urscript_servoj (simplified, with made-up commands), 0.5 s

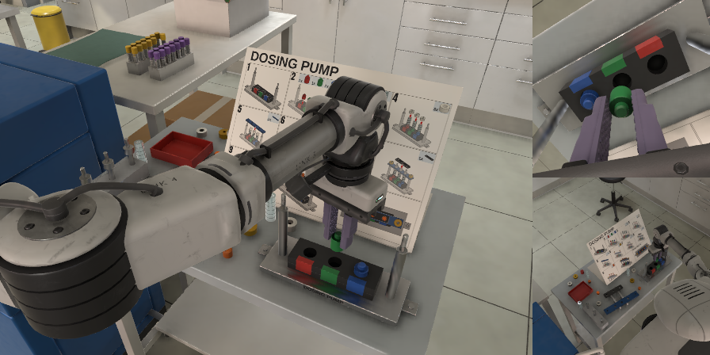R joints 89 93 -92 80 93 -89 4, 629 -453 103, -1 -1 -100, 23 97 -1, 21. Torso joints 684. Base. Camera 167 -597 579, 68 41 -61, 50 -86 -1
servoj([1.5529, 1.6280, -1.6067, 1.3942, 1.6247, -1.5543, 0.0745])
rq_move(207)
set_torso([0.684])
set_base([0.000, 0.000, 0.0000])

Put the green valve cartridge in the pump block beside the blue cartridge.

servoj([1.5518, 1.5977, -1.6228, 1.3970, 1.5974, -1.5330, 0.0775])
rq_move(226)
